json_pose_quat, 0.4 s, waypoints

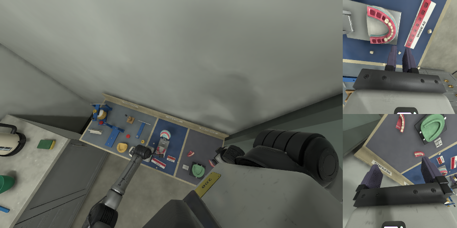R 20 -260 223, 0 0 -100, 0 100 0, 94. L 303 60 67, -21 -12 -97, -50 87 0, 17. Base. Camera 202 -36 961, 27 -23 -94, -65 -76 0
{"right": {"position": [0.020, -0.260, 0.223], "rotation": [0.000, 0.000, 1.000, 0.000], "gripper": 0.094}, "left": {"position": [0.303, 0.060, 0.067], "rotation": [0.117, 0.256, -0.959, 0.031], "gripper": 0.017}, "base": [0.000, 0.000, 0.000]}

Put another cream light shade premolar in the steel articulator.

{"left": {"position": [0.307, 0.076, 0.028], "rotation": [0.130, 0.033, -0.991, 0.004]}}
